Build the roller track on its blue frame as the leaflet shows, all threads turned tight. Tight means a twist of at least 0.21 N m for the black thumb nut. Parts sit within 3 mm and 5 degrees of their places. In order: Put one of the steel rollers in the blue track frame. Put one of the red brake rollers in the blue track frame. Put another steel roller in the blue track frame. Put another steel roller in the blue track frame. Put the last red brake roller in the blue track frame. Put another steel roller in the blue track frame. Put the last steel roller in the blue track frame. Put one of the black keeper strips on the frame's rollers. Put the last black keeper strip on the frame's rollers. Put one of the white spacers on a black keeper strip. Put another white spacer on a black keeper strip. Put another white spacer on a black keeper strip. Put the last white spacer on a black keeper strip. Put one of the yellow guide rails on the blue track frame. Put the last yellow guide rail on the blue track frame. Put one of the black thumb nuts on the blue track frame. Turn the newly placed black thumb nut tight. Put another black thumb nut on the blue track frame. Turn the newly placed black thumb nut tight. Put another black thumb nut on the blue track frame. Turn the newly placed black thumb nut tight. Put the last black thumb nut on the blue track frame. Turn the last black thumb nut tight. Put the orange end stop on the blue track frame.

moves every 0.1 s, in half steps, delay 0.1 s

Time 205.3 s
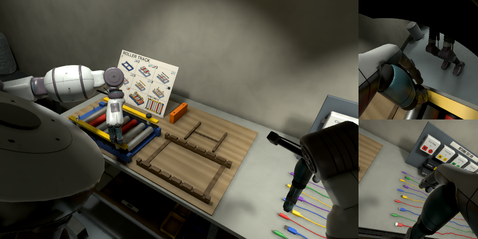C536 R584615343500600500571500570119t521486652i530630654m506630655e593618228 L440664439499600501469499595019t529461652i530423654m505421653e334613427

L503502498501396497500t499501500i500497500m500497500
L502502496501386497500t500500499e414432421
L503498498501388497500i500498500m500499500
L503498498500402496500
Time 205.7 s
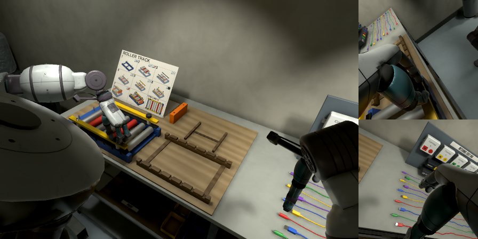C536 R584615343500600500571500570119t521486652i530630654m506630655e593618228 L440664439498600500414498551023t528463652i530420654m505418653e320602415

L502498499501414495500i500501500
L503500498502432496500t493504501i500500501m501501501
L503500498501460497500i500502501m501503501
L502500499i500498500
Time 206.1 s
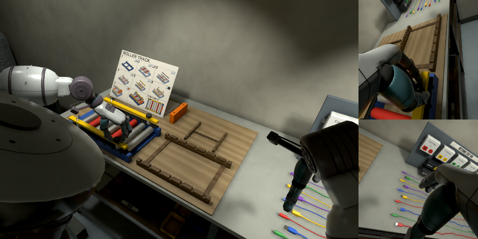C536 R584615343500600500571500570119t521486652i530630654m506630655e593618228 L441664438499600500400499498026t525465652i530419655m506419654e310592404

Lm500505500
Li500497500m500505500
Li500499500m499500500
Lt501491499i500505499m500502499
Lt501484496i500511497m500504497
